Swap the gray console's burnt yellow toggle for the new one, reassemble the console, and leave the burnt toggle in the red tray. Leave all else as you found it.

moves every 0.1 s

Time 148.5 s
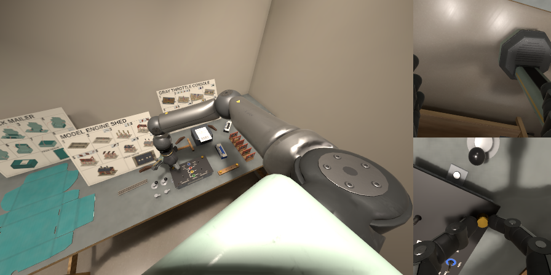C549 R453675342500600501412500548010t500486645i523602630m500513647r477602630e519575347 L363595213501600500582500558126t500576645i523426647m500426647r477426647e412488162 E466549

R500499501499449499500i500494505r500494505e493486500
R500499500500448499500i500494505r500494505
R500499500500449500500i500494505r500494505
R501499500499449500500i500493505m500488495r500493505
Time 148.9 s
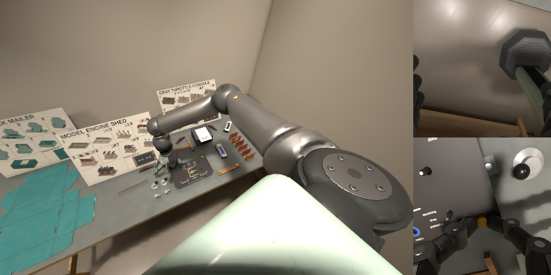C549 R453675342500600500404501472009t500486644i523595635m500512646r477594636e517570347 L363595213501600500582500558126t500576645i523426647m500426647r477426647e412488162 E466549

R501499500499449500500r500493504e491485499
R500499500500448499500r500494504
R500499500500449500500i500495503r500494504
R500499500500449500500t500508497i500494503r500493504
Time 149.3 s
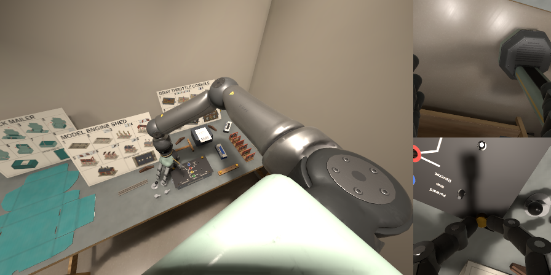C549 R452676341500600500451500413009t500486644i523589640m500512646r477587641e514565347 L363595213501600500582499558126t500576645i523426647m500426647r477426647e412488162 E466549

R501498500500449500500i500494503r500496502
R501498500500448499500e489485497
R500499500500452499500t500506498i500497501m500491497r500500499
R500498500500470500500t500502500i500501500m500496499r500501500
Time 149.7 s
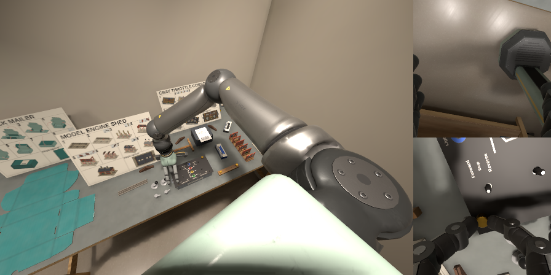C549 R452676341501600500525500403009t500487644i523583643m500513646r477583643e510558345 L363595213501600500582500558126t500576645i523426647m500426647r477426647e412488162 E466549

R501498500500493500500t500499500i500502499m500499500
R501499500500522501500m500500499
R501500500500546501500t500498500m500500499e506512502
R502500501500556501500t500498500m500500499r500499500
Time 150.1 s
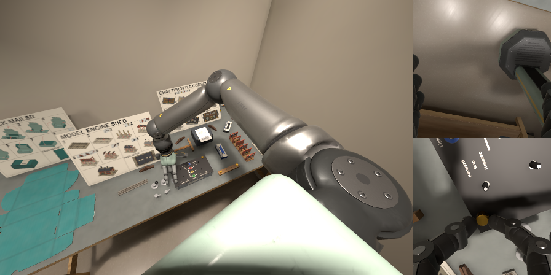C549 R452675341500600500499500400011t500485645i523584642m500514647r477584643e512560346 L363595213501600500582500558126t500576645i523426647m500426647r477426647e412488162 E466549

R502500500500556501500t500497500m500501500
R502500500500556501500
R502500500500556500500t500499500m500501500e504514500
R502499500501556500500i500506496m500501500r500507496
